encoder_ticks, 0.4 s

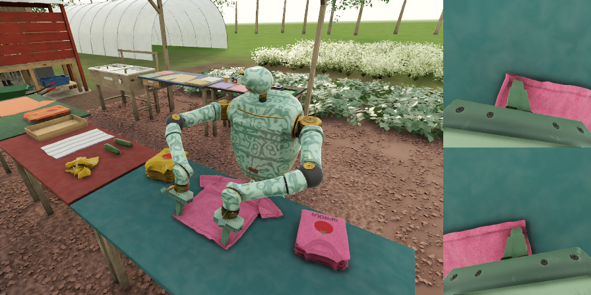R joints 103 23 -117 82 100 -67 83, 607 -135 16, 26 0 -97, 0 -100 0, 0. L joints 92 25 -99 80 94 -80 84, 611 126 16, 26 -1 -96, 0 -100 2, 0. Torso joints 261. Base. Camera 1122 503 786, -70 -53 -48, -59 81 -2
3224,2305,714,2975,3185,1285,2988,0,3096,2330,919,2958,3112,1143,3000,0,261,0,0,2048

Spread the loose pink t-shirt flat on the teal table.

3205,2284,731,2901,3210,1281,2931,0,3088,2308,934,2882,3126,1152,2937,0,261,0,0,2048
